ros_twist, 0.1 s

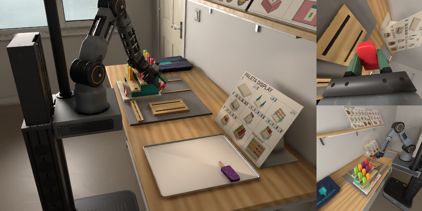R 441 196 172, 67 -34 -65, 55 -37 75, 39. Base. Camera 67 -1210 775, 21 87 -45, 97 -25 -1

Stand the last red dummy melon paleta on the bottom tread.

twist: {linear: {x: -0.046, y: 0.185, z: 0.076}, angular: {x: 0.75, y: -0.87, z: -0.32}}
gripper: {position: 0.030}
cmd_vel: {linear: {x: 0.000, y: 0.000}, angular: {z: 0.00}}
